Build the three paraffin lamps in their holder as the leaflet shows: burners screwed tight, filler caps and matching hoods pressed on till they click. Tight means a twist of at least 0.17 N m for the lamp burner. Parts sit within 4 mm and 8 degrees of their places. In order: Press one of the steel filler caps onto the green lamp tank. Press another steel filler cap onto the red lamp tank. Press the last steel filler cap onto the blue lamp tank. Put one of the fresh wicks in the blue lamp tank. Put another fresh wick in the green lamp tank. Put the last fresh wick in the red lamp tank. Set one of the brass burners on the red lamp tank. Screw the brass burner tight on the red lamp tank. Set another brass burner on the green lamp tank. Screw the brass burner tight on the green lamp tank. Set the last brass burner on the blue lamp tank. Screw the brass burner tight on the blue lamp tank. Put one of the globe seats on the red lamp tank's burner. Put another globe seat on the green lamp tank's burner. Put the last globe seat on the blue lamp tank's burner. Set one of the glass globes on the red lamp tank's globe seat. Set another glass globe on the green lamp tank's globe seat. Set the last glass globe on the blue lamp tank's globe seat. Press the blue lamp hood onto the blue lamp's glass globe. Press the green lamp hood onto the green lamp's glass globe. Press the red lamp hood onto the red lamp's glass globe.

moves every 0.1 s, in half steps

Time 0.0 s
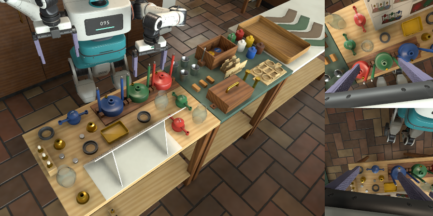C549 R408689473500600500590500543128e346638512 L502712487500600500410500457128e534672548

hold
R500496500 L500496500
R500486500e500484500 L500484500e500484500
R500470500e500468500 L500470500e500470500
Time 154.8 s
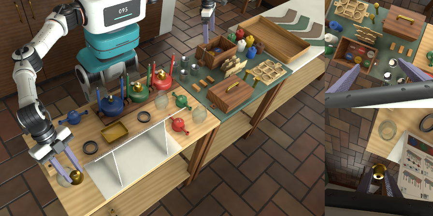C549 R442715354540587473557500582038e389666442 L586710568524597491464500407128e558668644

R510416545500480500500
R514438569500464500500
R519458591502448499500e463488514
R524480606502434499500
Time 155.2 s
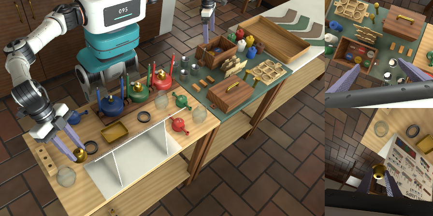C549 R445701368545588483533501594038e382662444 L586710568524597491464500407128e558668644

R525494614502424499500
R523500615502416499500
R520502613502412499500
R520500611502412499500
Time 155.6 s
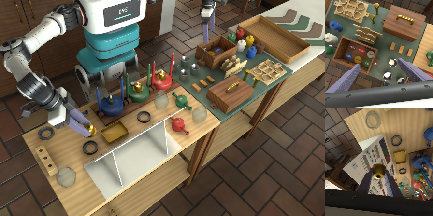C549 R450700393547588512473501596038e379663445 L586710568524597491464500407128e558669644

R516500608503412501500
R513502603503410501500
R512502601502410499500
R510500600502410499500e533486491
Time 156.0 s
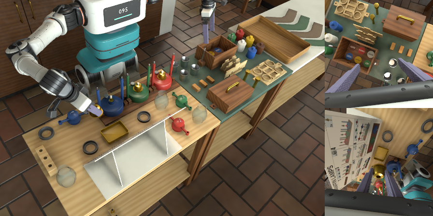C549 R452700416528588539418501558038e385664443 L586710568524597491464500407128e559669644

R510498600502412499500e530468494
R510498600502412499500e532460496
R508500601503414501500e532454500
R508500603501418502500e536450501
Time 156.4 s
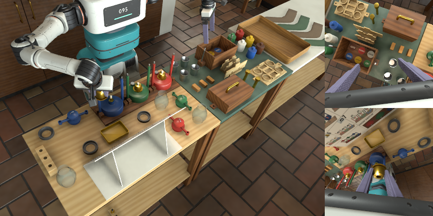C549 R454700439497588548400500493038e392655442 L586710568524597491464500407128e558668644

R510500602500424500500e535444505
R513506599502432499500e539444508
R513518592502444499500e537468505
R513538580502464499500e529496499
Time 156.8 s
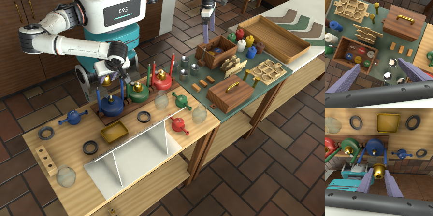C549 R456701460472588539417499444038e400645444 L586710568524597491464500407128e558668644

R513560565502482499500
R510582543502494499500
R508596525
R504598511
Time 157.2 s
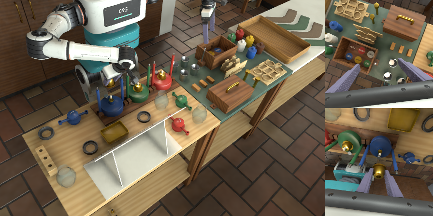C549 R458718471468587538423499436038e405650442 L586710568524597491464500407128e558668644

R501592502
R500568500
R502542499
R502518499499500498500
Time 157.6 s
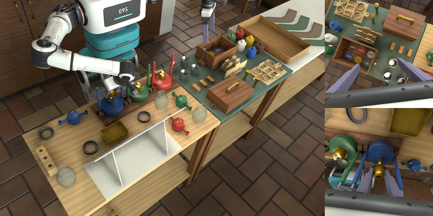C549 R458734471469587538422500437038e406657441 L586710568524597491464500407128e558668644

R500506500
hold
hold
R499512498e500498500
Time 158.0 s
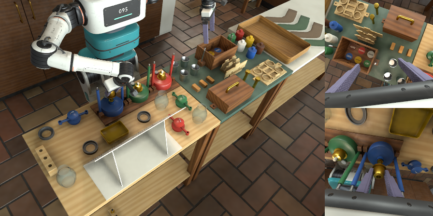C549 R458735471469587538422500437038e406658441 L586710568524597491464500407128e558668644

R499526498
R499538498
R500542500
R500536500
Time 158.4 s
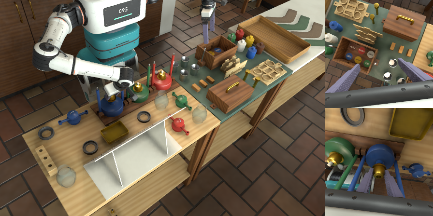C549 R458742471469587538422500437038e407661441 L586710568524597491464500407128e558668644

R500524500
R500520500
R500518500
R500510500
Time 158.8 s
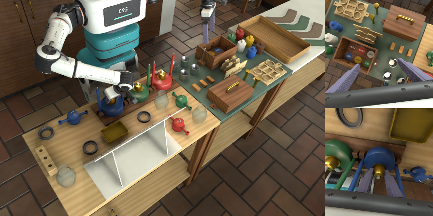C549 R458747471469587538423500437038e408663440 L586710568524597491464500407128e558668644

R500504500
hold
hold
R500504500500500500514
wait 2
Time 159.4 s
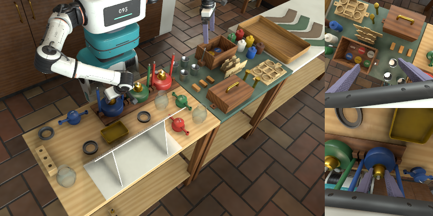C549 R458747471469587538423500437048e408663440 L586710568524597491464500407128e558668645

hold
R500500500494500496500
R500500500483500487500
R498500501475500481500
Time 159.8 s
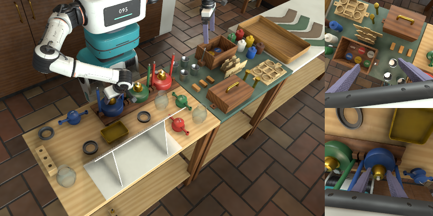C549 R458748471473591533423500437052e406662440 L586710568524597491464500407128e558668644

R498498501474500479500
R500498500474500479500
R500498500474500479500
R500498500475500481500e468484504
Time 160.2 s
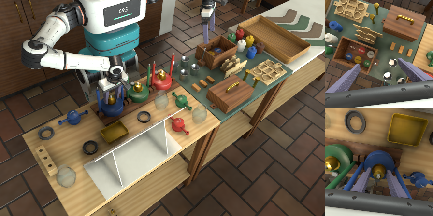C549 R458748471489599513423500437052e397659441 L586710568524597491464500407128e558668644

R500498500477500480500
R501498502482476483500
R499500503493434492500
R500500500499406498500e501492502
